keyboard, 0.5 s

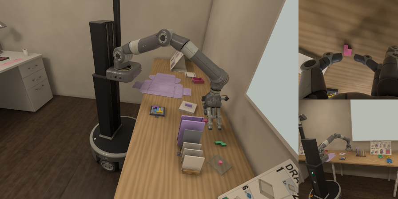R 412 614 837, 0 100 1, 5 1 -100, 31, tips 0 -28 158, 30 119 162, 0 26 160, -30 125 157. Base. Camera 655, 3 52 86, 100 -6 0

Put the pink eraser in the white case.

> f25 e2 x1
